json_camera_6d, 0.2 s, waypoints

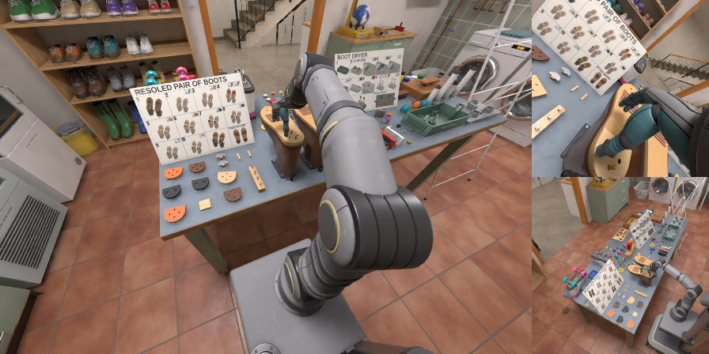R 47 -165 566, -1 64 77, -34 -72 60, 73, tips 13 -4 105, 18 82 105, 4 82 105. Base. Head -22 50. Camera 553, 0 -64 -77
{"arm": {"position": [0.047, -0.165, 0.566], "rotation": [-0.940, 0.256, -0.227, -0.342, -0.723, 0.600], "gripper": 0.073, "thumb": [0.013, -0.004, 0.105], "index": [0.018, 0.082, 0.105], "middle": [0.004, 0.082, 0.105]}, "base": [0.000, 0.000, 0.000], "head": [-0.382, 0.872]}

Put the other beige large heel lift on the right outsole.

{"arm": {"position": [-0.006, -0.166, 0.581], "rotation": [-0.959, 0.214, -0.187, -0.284, -0.743, 0.606], "gripper": 0.073, "thumb": [0.013, -0.004, 0.105], "index": [0.018, 0.082, 0.105], "middle": [0.004, 0.082, 0.105]}, "base": [0.000, 0.000, 0.000], "head": [-0.382, 0.871]}
